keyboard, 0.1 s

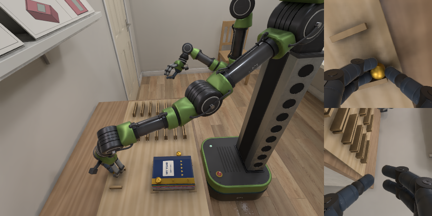R 2 503 993, -70 21 -68, -15 -98 -15, 11, tips 0 -14 145, 12 14 147, -12 14 147. L -249 625 379, 6 100 -3, -89 6 44, 14, tips 0 18 145, 12 -10 147, -12 -16 146. Base. Camera 1452, -4 62 79, 100 7 0

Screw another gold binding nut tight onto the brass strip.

L> r3 s1 x14 index 0 1 0
